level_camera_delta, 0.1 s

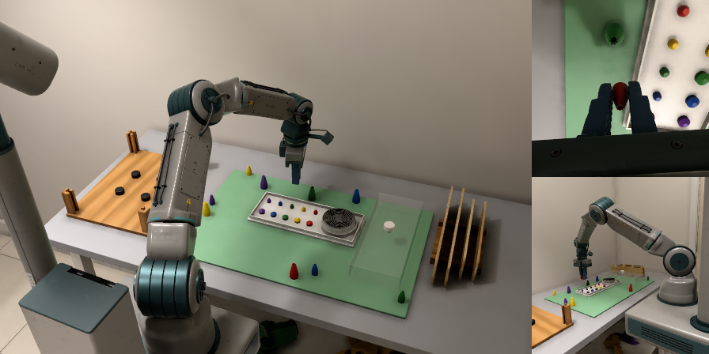R 51 943 1285, -1 100 0, -16 0 -99, 15. Base. Camera 1026, -2 59 81, 100 4 0

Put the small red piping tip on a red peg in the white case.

R528504455500508499485 B500500500
